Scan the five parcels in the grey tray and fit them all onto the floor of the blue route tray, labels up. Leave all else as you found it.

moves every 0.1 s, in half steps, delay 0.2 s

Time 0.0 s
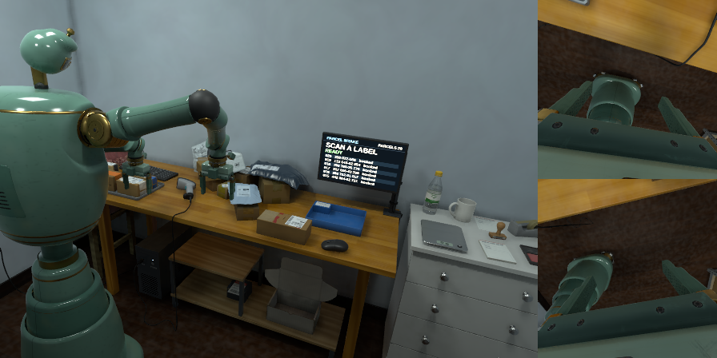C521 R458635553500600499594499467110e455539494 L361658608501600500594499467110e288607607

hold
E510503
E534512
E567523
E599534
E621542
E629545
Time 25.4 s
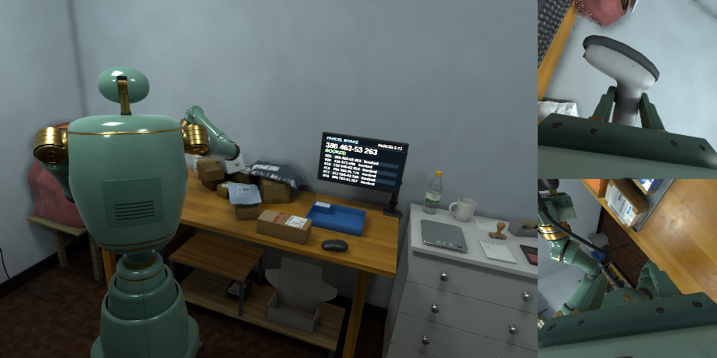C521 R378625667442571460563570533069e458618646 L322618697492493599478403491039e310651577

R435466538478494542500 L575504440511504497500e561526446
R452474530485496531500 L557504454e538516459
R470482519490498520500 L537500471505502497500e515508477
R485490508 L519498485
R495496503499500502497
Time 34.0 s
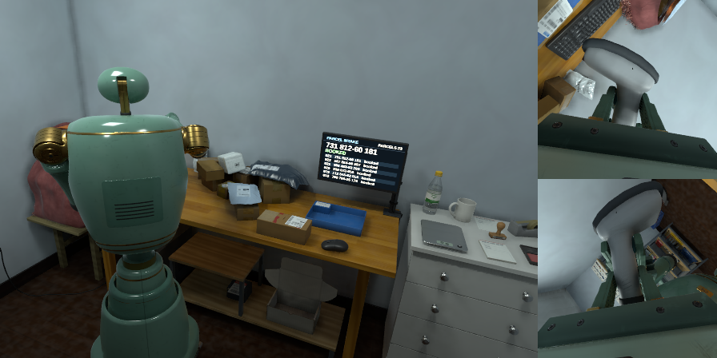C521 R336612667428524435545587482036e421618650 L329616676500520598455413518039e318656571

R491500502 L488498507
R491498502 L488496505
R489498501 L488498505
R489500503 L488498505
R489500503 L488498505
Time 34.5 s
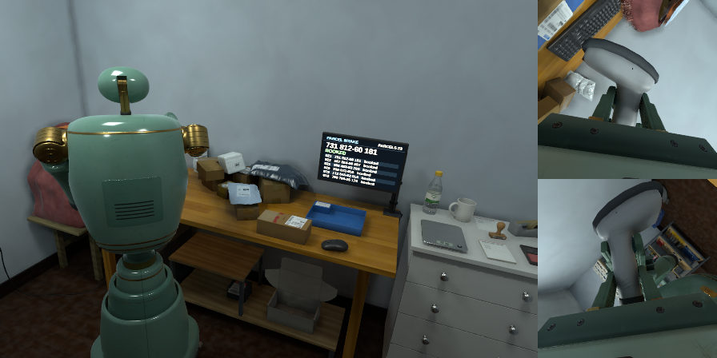C521 R333612668428524434546587481036e418616650 L326616676501522598454413519039e316655572

R491500502 L488498505e486498504
R491500502 L491498504
R496500501500500500500 L493498502
hold
hold
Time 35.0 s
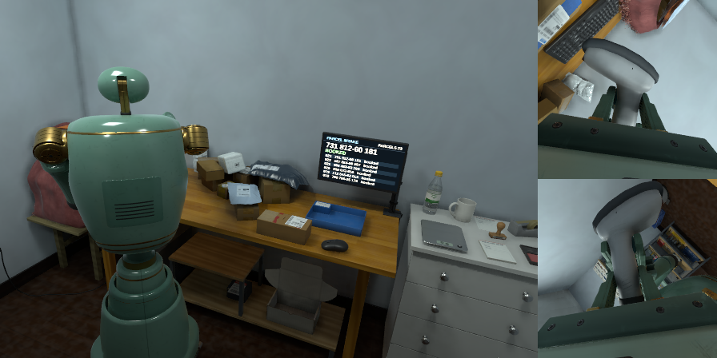C521 R331612669429524434546587481036e415614651 L324616677500522598454413519039e313655573

hold
B501502499
B502508494
B505518487
B508527480
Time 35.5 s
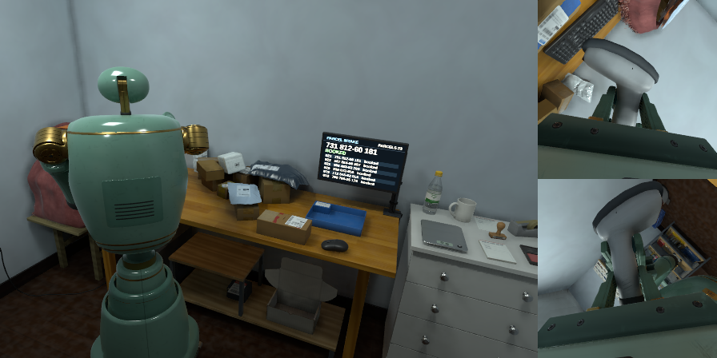C521 R330612669428523434546587481036e414614651 L323616678501521598455413519039e313655573

B511536474
R499500498 B513544468
B516551462
B518556458
B520561455
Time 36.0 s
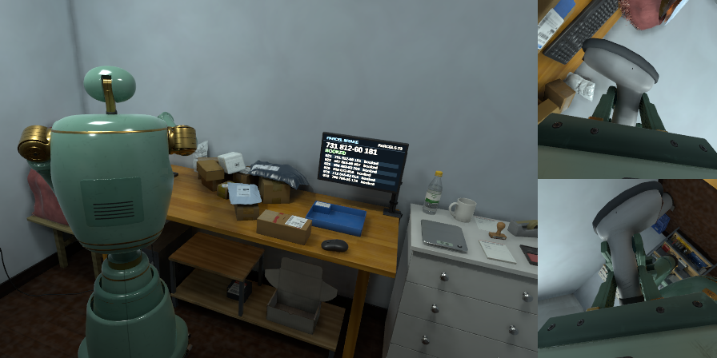C521 R325612672423523440544587477036e407614646 L318616681508522597456413523039e299655577

B521564453
B521566451
B521567450
B521566451
B521563453
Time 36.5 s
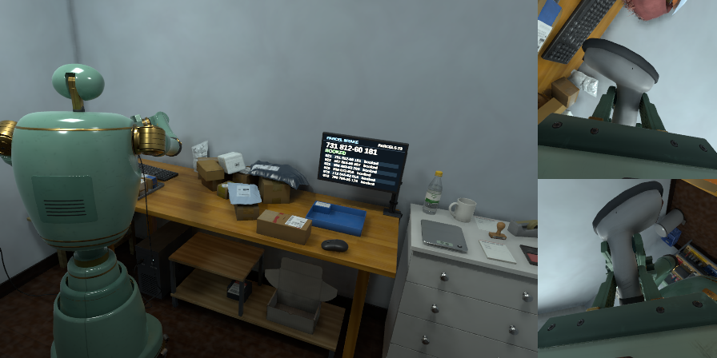C521 R313612679414523454540587470036e390614640 L309616689525522595461413530039e273655590

B519559456
B517554460
B515548465
B513541470
B510533476
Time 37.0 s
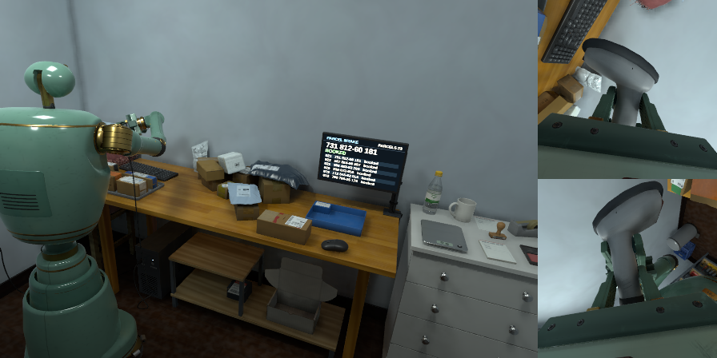C521 R304612688408524469534587464036e373614636 L301616698540522589466413536039e249655606

B507524483
B504514489
hold
hold
hold
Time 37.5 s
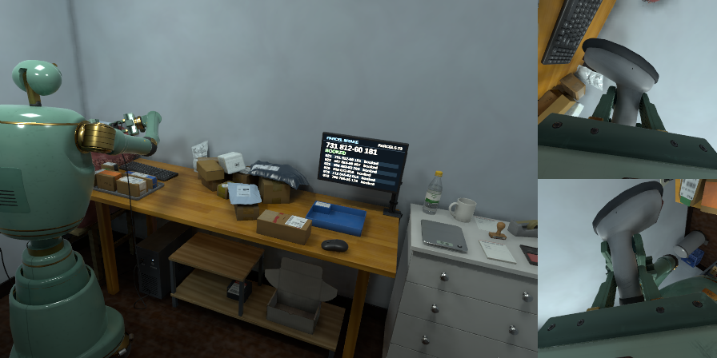C521 R299612693406524477531587461036e365614636 L297616703547522585469413539039e238655616

hold
R498498499500500500500 L498498499500500500500
hold
L501498498500500500513
R498498499500504500500 L498500499500504500500
